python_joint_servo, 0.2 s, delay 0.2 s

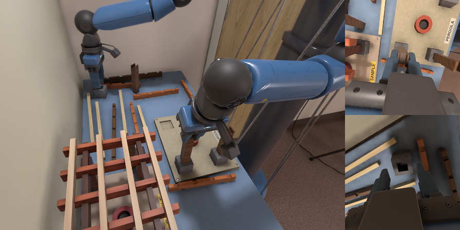R joints 6 24 53 0 -77 10, 562 -268 836, 0 0 -100, -27 -96 0, 54. L joints 6 -15 114 21 -100 -92, 344 165 924, 0 -35 -94, -100 0 0, 21. Torso joints 816. Base. Camera 515 464 1299, -27 -69 -68, -95 30 8
right.servo_j([0.108, 0.421, 0.933, -0.001, -1.349, 0.169])
right.gripper.move(0.054)
left.servo_j([0.104, -0.254, 1.982, 0.361, -1.749, -1.610])
left.gripper.move(0.021)
torso.move(0.816)
base.move(0.000, 0.000, 0.000)

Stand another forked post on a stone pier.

left.servo_j([0.103, -0.255, 1.948, 0.359, -1.716, -1.621])
left.gripper.move(0.011)
